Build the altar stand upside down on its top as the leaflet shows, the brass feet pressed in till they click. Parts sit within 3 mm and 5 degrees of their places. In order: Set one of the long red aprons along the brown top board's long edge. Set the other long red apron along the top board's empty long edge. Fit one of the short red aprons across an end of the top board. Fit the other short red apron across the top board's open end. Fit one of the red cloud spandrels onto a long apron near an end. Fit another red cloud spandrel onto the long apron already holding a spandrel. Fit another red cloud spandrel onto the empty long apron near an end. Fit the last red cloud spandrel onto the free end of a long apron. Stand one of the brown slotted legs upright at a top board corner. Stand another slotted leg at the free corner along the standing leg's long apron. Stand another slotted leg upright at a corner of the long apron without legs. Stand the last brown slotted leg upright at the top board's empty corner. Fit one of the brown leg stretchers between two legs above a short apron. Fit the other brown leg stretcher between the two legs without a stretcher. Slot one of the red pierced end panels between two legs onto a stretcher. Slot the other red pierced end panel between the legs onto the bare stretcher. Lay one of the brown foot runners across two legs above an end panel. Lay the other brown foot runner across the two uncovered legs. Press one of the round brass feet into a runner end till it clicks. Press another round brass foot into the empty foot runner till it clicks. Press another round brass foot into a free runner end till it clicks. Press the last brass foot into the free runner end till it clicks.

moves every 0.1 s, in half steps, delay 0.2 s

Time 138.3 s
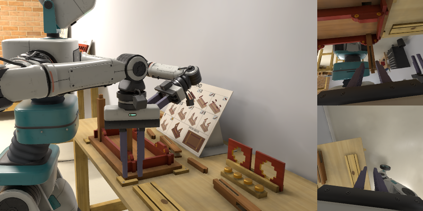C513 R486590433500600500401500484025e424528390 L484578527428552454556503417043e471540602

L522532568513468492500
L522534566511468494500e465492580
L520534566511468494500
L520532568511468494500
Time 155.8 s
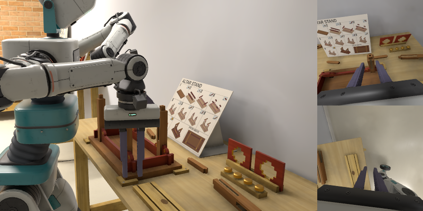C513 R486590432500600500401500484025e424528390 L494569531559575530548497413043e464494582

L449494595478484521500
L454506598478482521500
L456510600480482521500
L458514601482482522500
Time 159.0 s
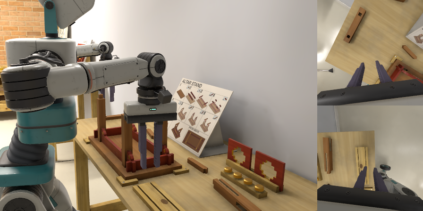C513 R500590451500600500406500466025e447528398 L428589649500600501594500465043e354532657

B496499574
L500500500500500500500 B496499572
R500500500 B496500568
B496500562
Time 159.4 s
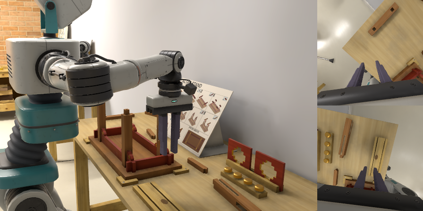C513 R512590477500600500416500446025e473528412 L398589653500600500599500488043e324532645

B497500554
L501500498 B497500543
R501500498 L503500500 B498500531
R500500497 B499500518
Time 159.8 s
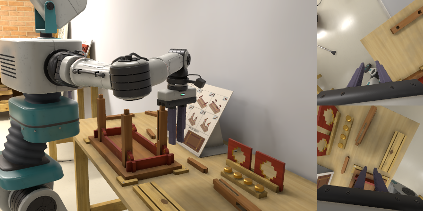C513 R516590497500600500426500432025e489528427 L374589652500600500600500504043e303532631

hold
L503500500
hold
hold
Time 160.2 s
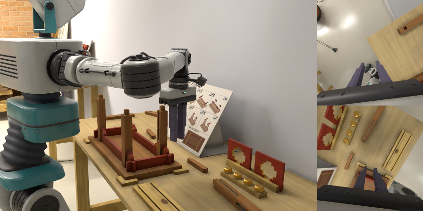C513 R517590501500600500428500430025e491528430 L370589651500600500600500508043e300531628

hold
R506486497494504497523
R515476493486508495500
R535480489480510492500
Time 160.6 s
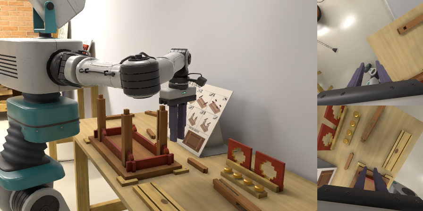C513 R517589500501600499428500431025e492528431 L371589651500600500600500508043e300531628

R553494485476514491500
R562508482473516488500
R561522483473514485500
R558532483474514483500
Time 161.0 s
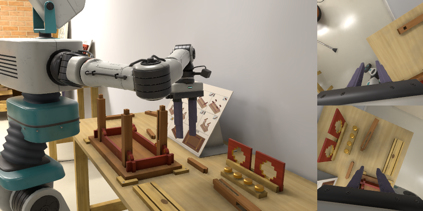C513 R528587497507598481421494439048e500531439 L371589651500600500600500508043e300531628

R553536482474514483500
R549540484474514483500
R545546485474512483500
R539548488476512482500
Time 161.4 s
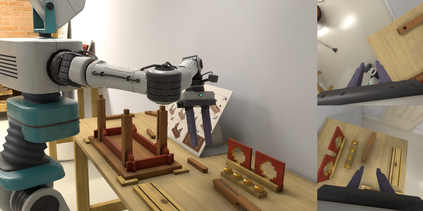C513 R540595493514591461414492450048e506536449 L371589651500600500600500508043e300531628

R534552488474512481500
R528554488476512479500
R521554490477510481500
R513546493481508485500
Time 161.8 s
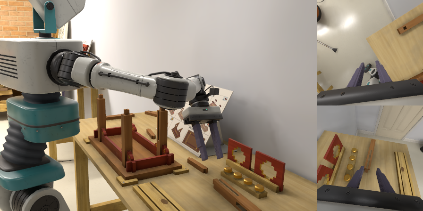C513 R547606491521579443408496460048e510543458 L371589651500600500600500508043e300531628

R506532497487506487500
R501516499
hold
hold
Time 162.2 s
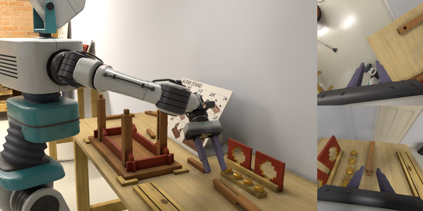C513 R549613490525571434406500465048e511548465 L371589651500600500600500508043e300531628

hold
R504510490
R510520479
R514528471
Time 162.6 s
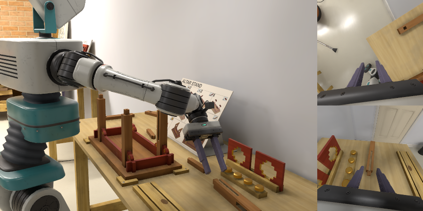C513 R549614489525571434406500465048e511548464 L371589651500600500600500508043e300531628

R514532469
R511534469
R511530472
R508516483
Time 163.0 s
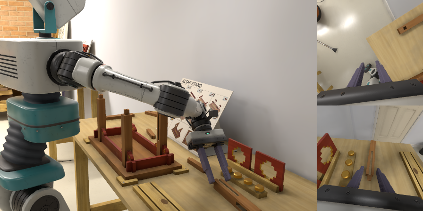C513 R552621482525571434406500465048e510548461 L371589651500600500600500508043e300531628

hold
R500500500
R499500501500498500460
R500500500500500500460
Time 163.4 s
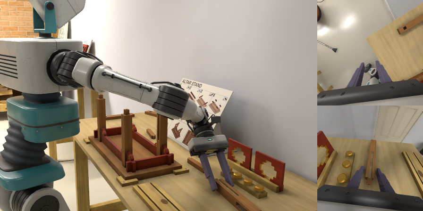C513 R553623480525571434406500465048e509549460 L371589651500600500600500508043e300531628

R500500500500500500460
hold
R500500500500500500460
R500500500500500500470
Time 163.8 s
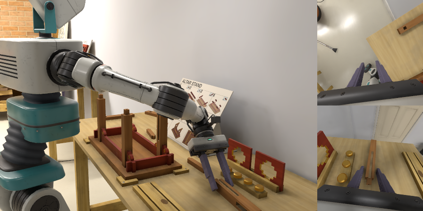C513 R553623480525571434407500464030e509549460 L371589651500600500600500508043e300531628

hold
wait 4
Re504490504
Re509478508
Re509474508
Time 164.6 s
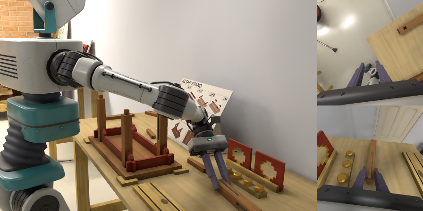C513 R553623480525571434407500464030e510548460 L371589651500600500600500508043e300531628

Re507474507
Re509474511
Re507476510
Re506476508
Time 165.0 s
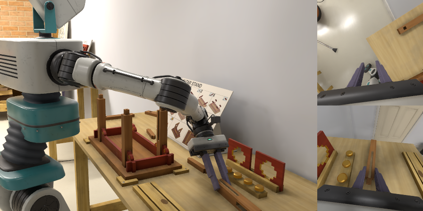C513 R553623480525571434407500464030e512542462 L371589651500600500600500508043e300531628

Re507474513
Re507474515
Re507470515
hold
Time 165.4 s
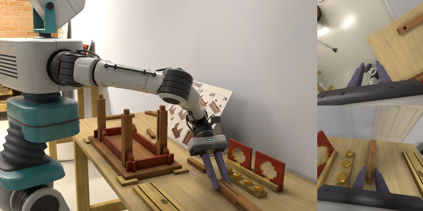C513 R553623480525571434407500464030e513536465 L371589651500600500600500508043e300531628

hold
hold
hold
hold
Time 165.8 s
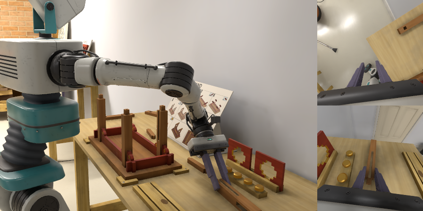C513 R553623480525571434407500464030e514534466 L371589651500600500600500508043e300532628

R500474500
R501448504501502499500
R513432524511506488500
R523428548518510478500
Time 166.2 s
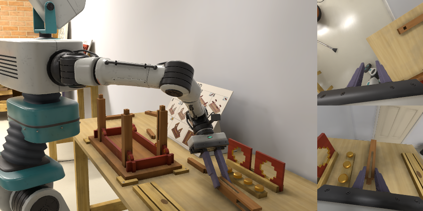C513 R553618480525571435407501465030e513532464 L371589651500600500600500508043e300532628

R514430566522514474500
R496434576525514474500
R480440581525512477500
R472446584525514477500e506478523
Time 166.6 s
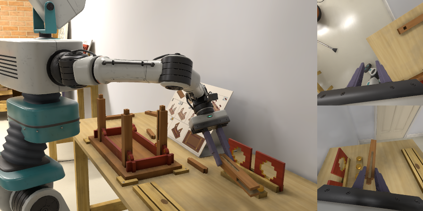C513 R556602494533577445406523475030e513528463 L371589651500600500600500508043e300532628

R466450584527516478500e508480530
R460454584528514480500e506480528
R456458583528514480500
R455458584528516483500
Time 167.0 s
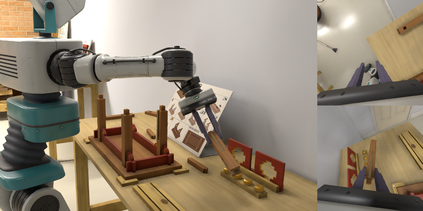C513 R548591513541581457410542492030e514523468 L371589651500600500600500508043e300531628

R452460584529516484500e505472544
R451462583529516484500e502462549
R448462583529516484500e499454550
R446464584531516485500e497456552
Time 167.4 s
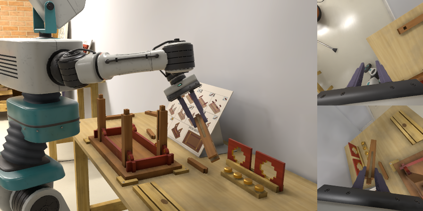C513 R537582531548583470416553514030e515518477 L371589651500600500600500508043e300531628

R445466583531514488500e491454555
R443466582532514490500e488460555
R442466580532516490500e490470557
R441466579534516491500e487474560
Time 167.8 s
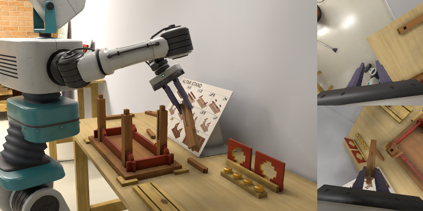C513 R525574550554583485425555536030e513508490 L371589651500600500600500508043e300532628

R439468580532516492500e477460561
R438470579534516494500e473460560
R435470579534516494500e474472561
R433472578535514495500e473482563
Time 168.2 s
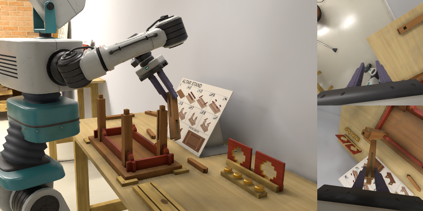C513 R511567567558582499434547559030e509500503 L370590651500600500600500508043e300532628

R431474575535514495500e470484563
R429474573535514498500e467486563
R426476571534514499500e463488561
R423480568534512499500e457488562
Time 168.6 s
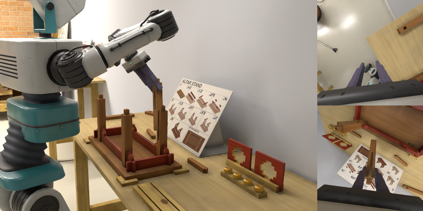C513 R496561584561578513443531576030e502496518 L371589651500600500600500508043e300531628

R418482562537512499500
R415488551535512501500e449482553
R428498531528510502500e451472536
R448504514520506502500e465480522
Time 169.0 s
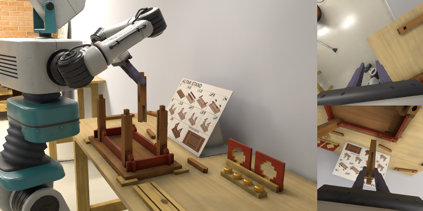C513 R478558598563573527452509587030e491493531 L371589651500600500600500508043e300532628

R473502502511502503500e485492510
R492500500
R500500500
hold
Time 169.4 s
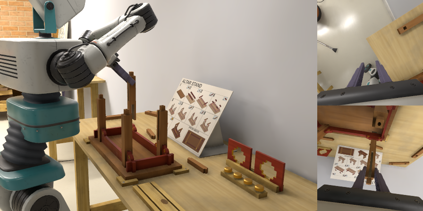C513 R471558599563570533454500589030e487491534 L371589651500600500600500508043e300531628

R501502499
R500512497
R499520499499500499500
R499518499
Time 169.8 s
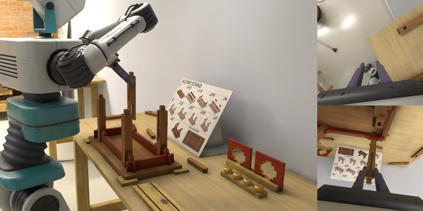C513 R471559599563571533454500589030e487491534 L371589651500600500600500508043e300531628

R500512500
R500506500
R500504500
hold
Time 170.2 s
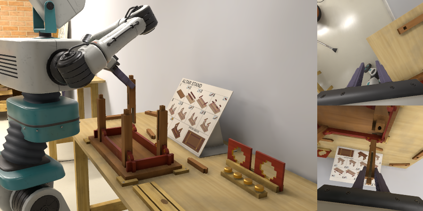C513 R471562599563570532454501589030e487492536 L371589651500600500600500508043e300531628

R501502501
R500502503
R497502503
R496502499
R497502497
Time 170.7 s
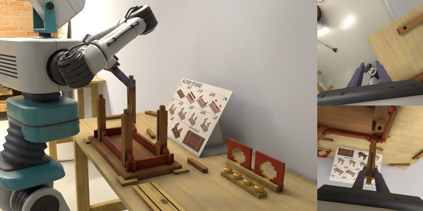C513 R471562599563570532454501589030e486493536 L371589651500600500600500508043e300531628

R501502496
R506504497
R503506500
R501508501
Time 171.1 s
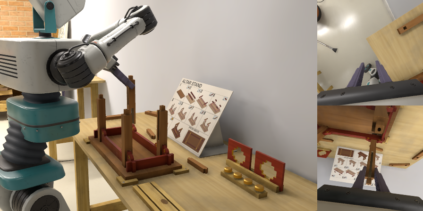C513 R470562599563570533454500589030e487493536 L371589651500600500600500508043e300531628

hold
R500508500
hold
hold
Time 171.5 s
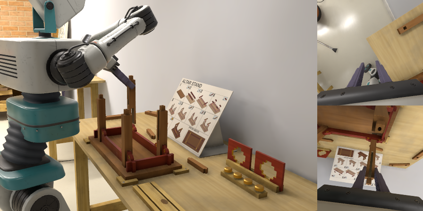C513 R470562599563570533454500589030e487493536 L370589651500600500600500508043e300531628

R501500501
R501494501
R501486501
R500480500
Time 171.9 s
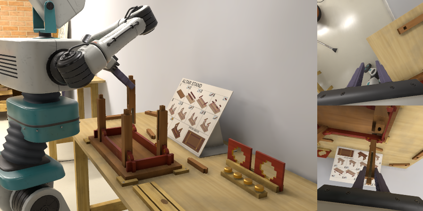C513 R471562599563571532454501589030e487493536 L371590651500600500600500508043e300531628

hold
hold
hold
R499506499
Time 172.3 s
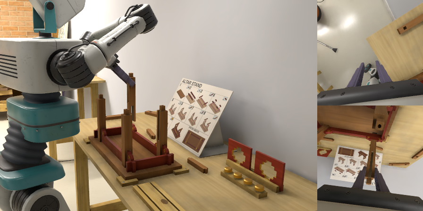C513 R471560599563570532454501589030e487491535 L371589651500600500600500508043e300531628

R499512499
R500514500
R499510501
R497506500
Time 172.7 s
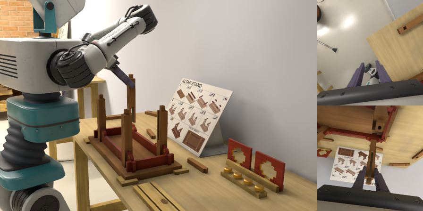C513 R471562599563570532454501589030e487492536 L371589651500600500600500508043e300531628

hold
R499502499
R497500497
hold
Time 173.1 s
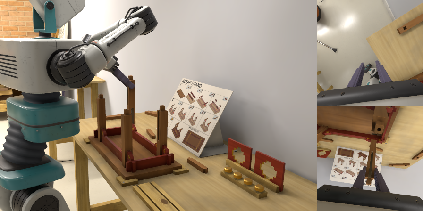C513 R470563599563570532454501589030e486493536 L371589651500600500600500508043e300531628

R497500500
R500500500
R504500501
R506500503
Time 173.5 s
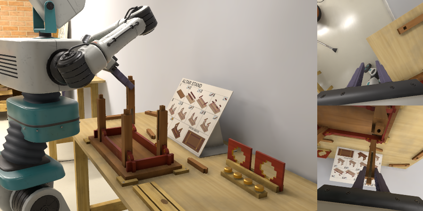C513 R470563599563570532454501589030e486493536 L371589651500600500600500508043e300531628

R506500503
R504500501
hold
hold
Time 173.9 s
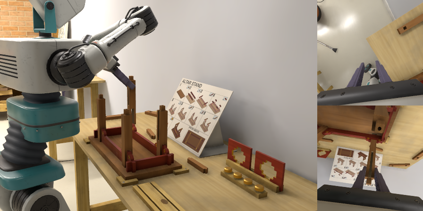C513 R471563599563570532454501589030e487493536 L371589651500600500600500508043e300531628

R497500500
R496502499
R496504499
R499504499
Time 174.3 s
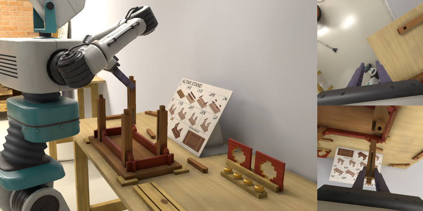C513 R471563599563570532454501589030e487493536 L371589651500600500600500508043e300531628

hold
hold
hold
R500516500
R500534500
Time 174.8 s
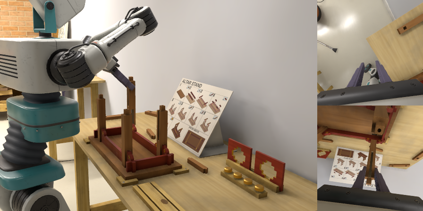C513 R470564599563570532454501589030e487493536 L371589651500600500600500508043e300531628

R500542500
R500540500
R500540500
R500538500
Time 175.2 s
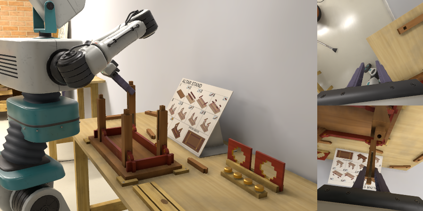C513 R470571599563570532454501589030e487498539 L371589651500600500600500508043e300531628

R499526499
R500514500
hold
R501502501
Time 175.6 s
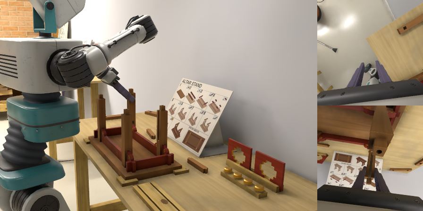C513 R470578599563570532454501589030e487501541 L371589651500600500600500508043e300531628

R499500501
hold
R497500500
R497500497
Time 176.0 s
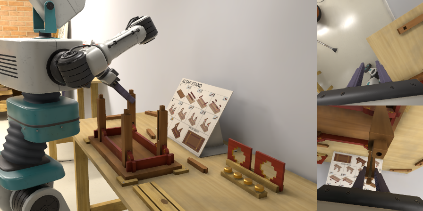C513 R470578599563570532454501589030e486501541 L371589651500600500600500508043e300531628

R500500497
R503500497499500501500
R501502499
R500504500
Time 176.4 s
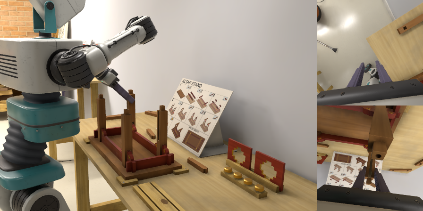C513 R470578599563570532454501589030e487501541 L371589651500600500600500508043e300531628

R499504501
hold
hold
hold
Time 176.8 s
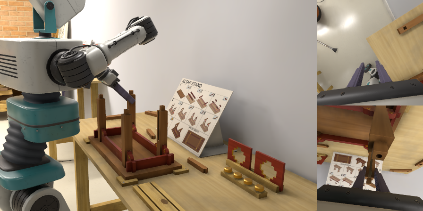C513 R470579599563571532454501589030e487501542 L371589651500600500600500508043e300531628

R499504499e496498501
R499510499e496498501
R500510500
R500508500
hold
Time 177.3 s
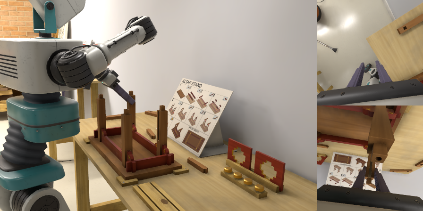C513 R470580599563570532454501589030e486501542 L371589651500600500600500508043e300532628

hold
hold
R500504500500500500513
hold
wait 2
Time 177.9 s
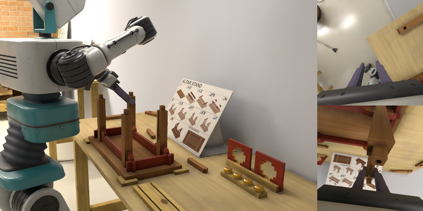C513 R470581599563570532454501589030e486501542 L371589651500600500600500508043e300531628

hold
hold
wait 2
R484482490
R469462484
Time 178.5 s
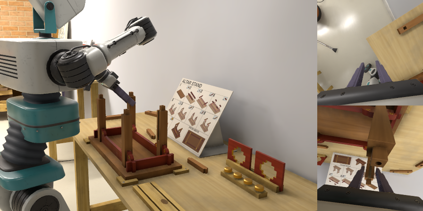C513 R470581599563570532454501589043e486502542 L371589651500600500600500508043e300532628

R464452482501502504500
R470444482504506507500
R485428478509514514500
R502414472512520522495e526454442
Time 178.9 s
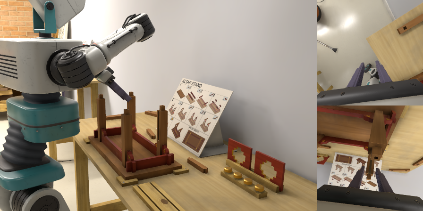C513 R464573596562571532455499589043e484497541 L370589651500600500600500508043e300532628

R529420461513522527500e544458417
R550436451515524525500
R567460445513526524500
R578482442512526525500
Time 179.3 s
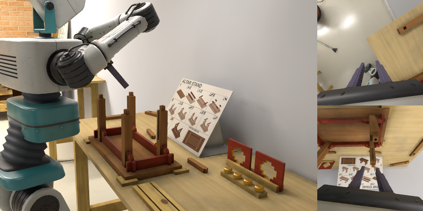C513 R467556589554578531470484594043e494489524 L370589651500600500600500508043e300531628

R581502442509526525500
R582514441507526524500
R582524443509526522500
R581530445509528522500
